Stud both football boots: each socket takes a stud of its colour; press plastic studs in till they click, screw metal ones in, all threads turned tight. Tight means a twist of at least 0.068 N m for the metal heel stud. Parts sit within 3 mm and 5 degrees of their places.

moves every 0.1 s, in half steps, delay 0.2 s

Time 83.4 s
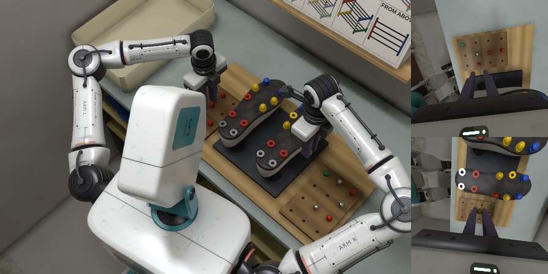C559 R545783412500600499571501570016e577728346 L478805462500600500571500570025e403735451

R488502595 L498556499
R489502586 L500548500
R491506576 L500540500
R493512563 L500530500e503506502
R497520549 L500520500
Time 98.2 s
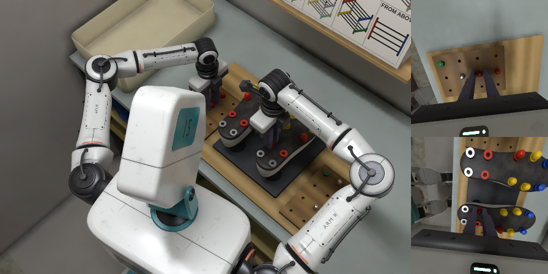C559 R522794421500600501571499570015e568729361 L478829479499600500571501570025e410748454

R500522500
R500516500
R500510500
R500506500
R500502500e497494501
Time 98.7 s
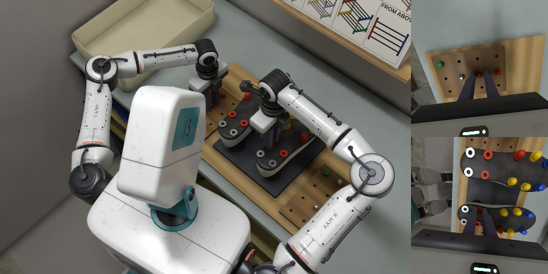C559 R522794421500600500571500570016e568729361 L478829480499600500571501570025e410748454

R500498500e497494501
R500496500e497494501
R500494500
hold
hold
R500494500500500500510 L498500499500500500475
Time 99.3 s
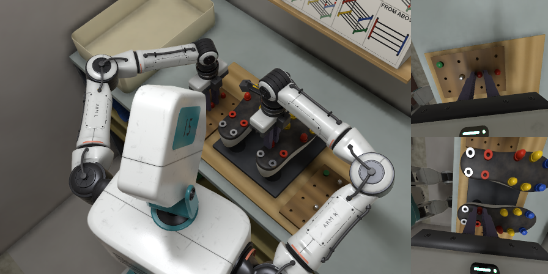C559 R522794421499600500571500571016e568729361 L478829480499600500571501570025e410748454

R500494500501500498509
L500500500
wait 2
R500502500
R500498500 L500498500
R500490500 L500490500
R503476499 L500478500
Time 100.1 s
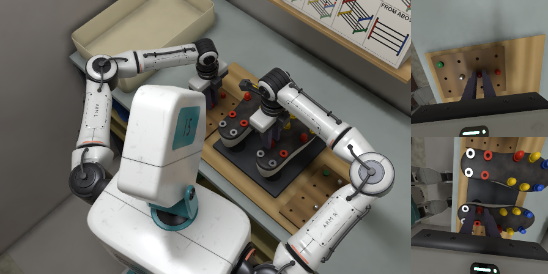C559 R522793421500600501571499570025e567728361 L478829480499600500571501570016e410748454

R506464497 L500466500
R522462490 L500452500e496474495
R547470479 L500440500e499468495
R571482470 L501428498e495468493
R586494464 L501420498e500466493
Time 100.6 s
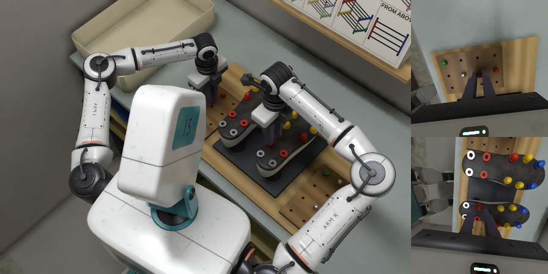C559 R525785419500600501571499570025e569726356 L478820480500600500571500570015e409743453

R592500461 L503414495e503462490
R596500459 L508410486e509460489
R599500458 L517412475e514460487
R599500458 L524420463
R596510459e525518441 L532436449
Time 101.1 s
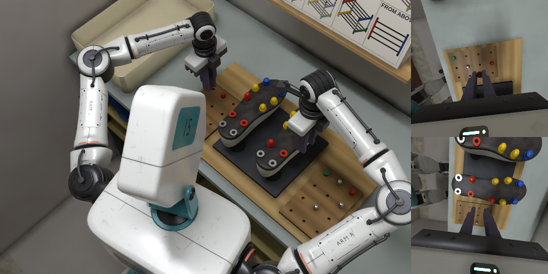C559 R550784409500600501571500570025e581730339 L479798478500600500571500570015e410733450

R594524462e523522441 L540452435
R586544464e520530449 L545470427
R573566471e518536457 L548486422
R552582479 L550496423
R531590486 L547500428
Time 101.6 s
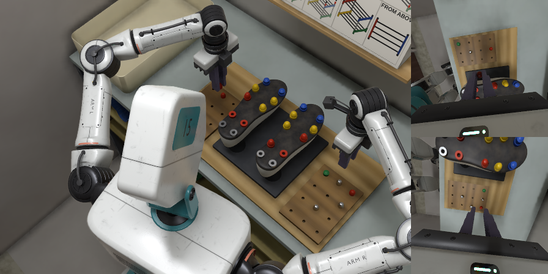C559 R574791399500600501571500570025e587737324 L490784461499600500571501570015e418726447

R516588493 L542502432e534488490
R508580498 L538504439e532488489
R503568499 L531508451e527494490
R500556500 L521518464
R499542502 L513522478
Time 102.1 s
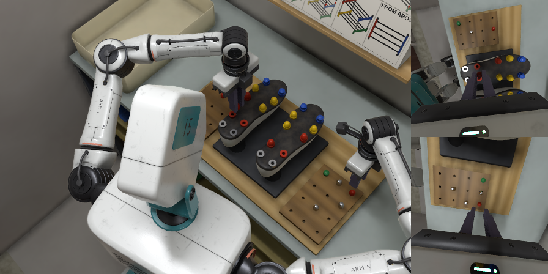C559 R581813396500600500571500571025e589746321 L501784443499600500571501570015e428723444

R499530502 L506522490
R500520500 L502518497
R500512500 L500512500
hold
L499502502
